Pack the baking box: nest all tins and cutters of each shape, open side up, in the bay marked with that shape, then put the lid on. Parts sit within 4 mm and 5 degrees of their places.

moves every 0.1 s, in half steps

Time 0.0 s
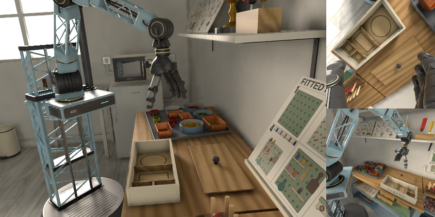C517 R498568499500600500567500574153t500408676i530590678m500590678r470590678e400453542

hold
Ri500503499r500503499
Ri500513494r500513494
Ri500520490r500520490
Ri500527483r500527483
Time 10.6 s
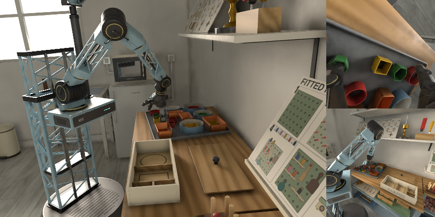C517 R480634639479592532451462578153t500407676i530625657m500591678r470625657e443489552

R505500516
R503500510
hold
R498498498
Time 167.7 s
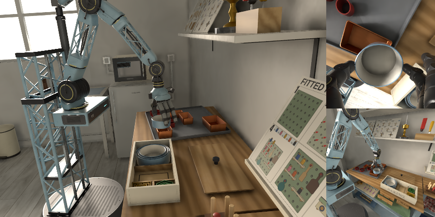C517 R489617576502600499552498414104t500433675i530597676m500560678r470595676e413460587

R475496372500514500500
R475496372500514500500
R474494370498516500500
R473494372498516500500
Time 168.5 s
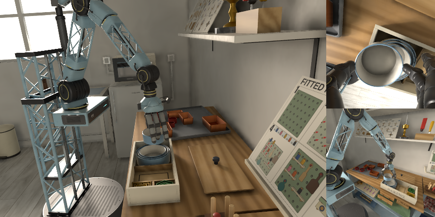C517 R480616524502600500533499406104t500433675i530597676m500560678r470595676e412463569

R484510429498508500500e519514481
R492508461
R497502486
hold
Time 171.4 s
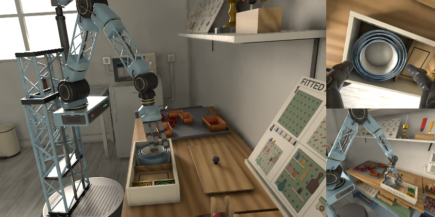C517 R479622515502600495530495405120t500426676i530624658m500569678r470623659e417466566

R503494512500502502500t500505500m500494500r500501499
R508488529t500508500i500501499m500491500
R515492555500504500500t500510500m500490500
R522500575502506500500t500510500m500489500
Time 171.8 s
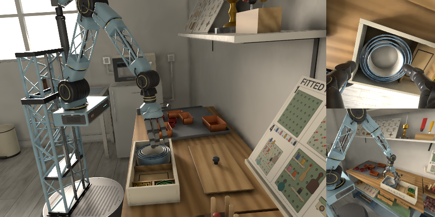C517 R480621523502600495528495404102t500434676i530625657m500559678r470623659e417465570

R525506590502508500500t500508500m500489500
R527506594502506500500t500507500m500489500
R526506596500506500500t500507500m500489500
R527508594502506502500t500508500m500488500
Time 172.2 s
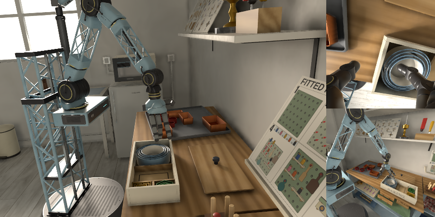C517 R485622542501600496523496403081t500442676i530625657m500546678r470623659e419464579

R529508594502506502500t500509500m500488500
R527506594502506500500t500509500m500488500
R526506596502508500500t500510500m500489500
R526506596502508500500t500510500m500489500
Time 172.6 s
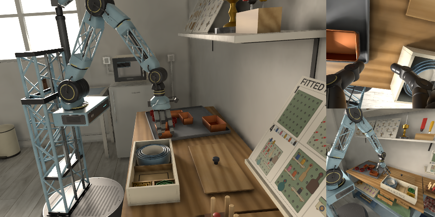C517 R491624561500600497518497402056t500452676i530625657m500531678r470623659e422464588

R527508594502506500500t500511500m500489500
R527506594502506500500t500512500m500488500e512504535
R526506596502506500500t500512500m500494500e512506535
R526508596502506500500t500512500m500495500e516506537
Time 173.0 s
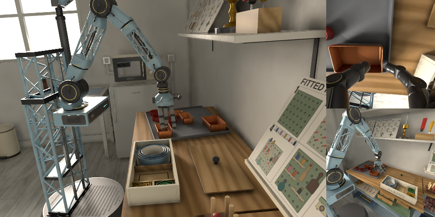C517 R496625581500600498513498401032t500466676i530625657m500520678r470623659e425465596

R526508596502506500500t500512500m500496500e518506539
R527508594502508500500t500512500e518508539
R527508592502508500500t500502499m500497499e518510541
R527508590502506500500t500505498i500497503m500491497r500500499e518510539
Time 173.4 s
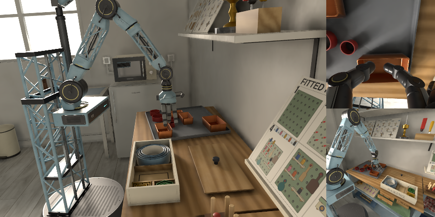C517 R501627600500600498508498400017t500475676i530625657m500516678r470623659e429466604

R523512585500506500500t500503500i500500501m500500501r500502498e520512537
R520518575500506500500t500504500m500502501e522516533
R517520559502504498500t500504500e520514527
R512518543502502498500t500502499m500497498r500503497
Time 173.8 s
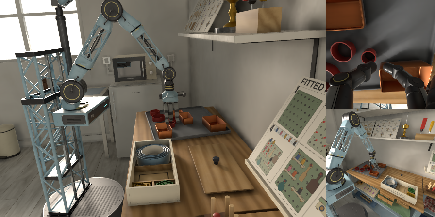C517 R504630614500600499504499400013t500480675i530624658m500516678r470621660e433469612

R507510522t500505498i500497502m500489496r500499500
Rt500501501i500501499m500501501r500505496
Ri500503497m500505502r500503497
Rt500499501i500505496r500506494
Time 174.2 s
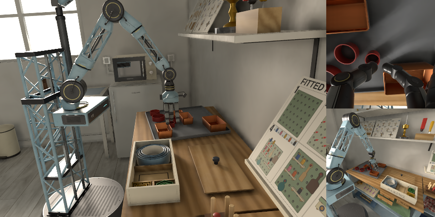C517 R505631616500600499504499400010t500481676i530621660m500515678r470620661e434470614

R500502500i500505496
R500516500i500503497r500505496
R500530500502500500500i500501499
R500534502
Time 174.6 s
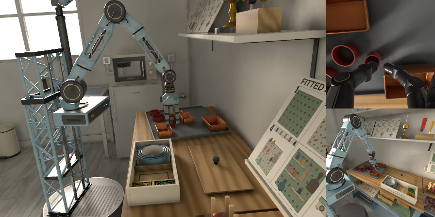C517 R505635616500600499504499400012t500481676i530623659m500516678r470622660e436472614

R500526500i500503498r500504496
R498522500
R498520500i500501499
R500514500r500504496
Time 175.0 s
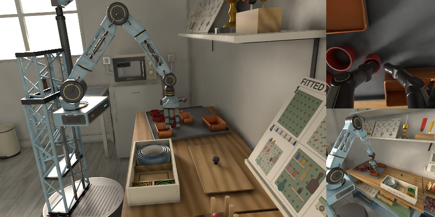C517 R505640616500600500504500400012t500481676i530625657m500516678r470622660e440474614

hold
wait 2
Rt500503500m500496500r500503497
Rt500505500m500495500
Rm500495500
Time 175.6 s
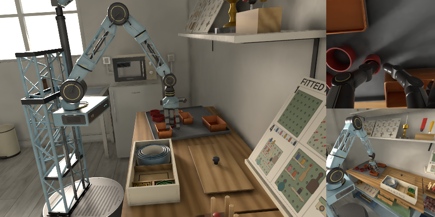C517 R505640616500600500504500400007t500483676i530625657m500514678r470621660e440475614

Rt500505500m500495500
Rt500505500m500495500
Rt500505500
R500490500t500502499i500499501m500495498r500503497
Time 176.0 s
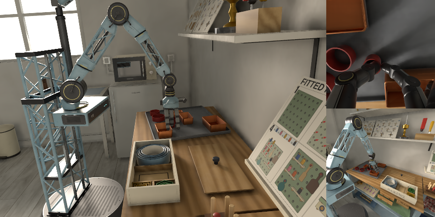C517 R505640616500600500504500400000t500487676i530625657m500510679r470621660e440475614

R500472500t500505497i500496504m500488494r500500499
R500452498t500509495i500493506m500482491r500496503
R498436496t500510495i500491507r500494505
R493434476498502500500t500511495i500491507m500483492r500495504
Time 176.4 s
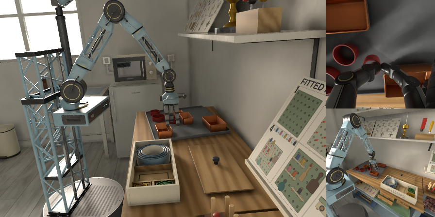C517 R505631616500600500504500400000t500488675i530616664m500508678r470614666e434470613

R483442443496504500500i500494504r500496503
R475462410494508500500t500510496i500497502
R468480390492508502500r500497502
R467492382490508501500
